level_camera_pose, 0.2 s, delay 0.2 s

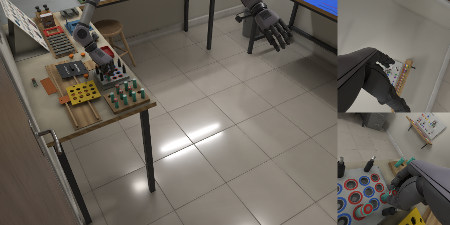R -328 912 1265, -1 100 -2, 90 0 -43, 10, tips 15 34 124, 21 58 125, 5 59 125, -12 43 56, -28 40 51. L 403 640 1053, 53 78 -34, 3 39 92, 96, tips 15 12 123, 26 -105 124, 5 -106 125, -16 -106 122, -40 -102 103. Base. Camera 1778, -1 69 73, 100 2 0
R418728566499600498590500457010t500500500i500500500m500500500r500500500l500500500 L601660513553578466503539592096t500500500i500500500m500500500r500500500l500500500 B500500500

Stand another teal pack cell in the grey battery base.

R418728566499600498590500457013t500498500i500501500m500501500
